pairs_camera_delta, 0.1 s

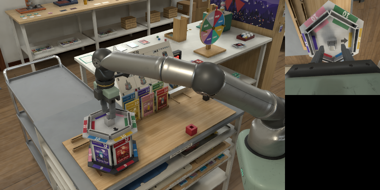R -132 66 1070, 2 85 53, 61 41 -68, 50. Base. Camera 1741, -2 -85 -53

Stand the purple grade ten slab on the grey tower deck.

position x=+1 y=-16 z=-4 rotation rx=+0.0 ry=+0.0 rz=-0.1
